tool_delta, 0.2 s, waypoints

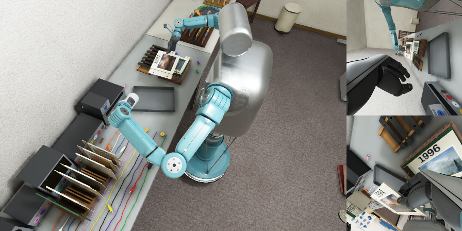R 9 905 1099, -31 -3 -95, 0 100 -3, 1, tips 15 38 124, 23 53 125, 6 54 125. L -187 808 616, -43 73 53, -60 21 -78, 15, tips 15 -32 124, 24 -62 125, 6 -62 125. Base. Camera 1110, 4 83 55, 100 -5 0

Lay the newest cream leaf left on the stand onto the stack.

R500500500500500500499t503516494i498491496m499493497 L500500500500500500499t500500500i500500500m500500500 B496450477
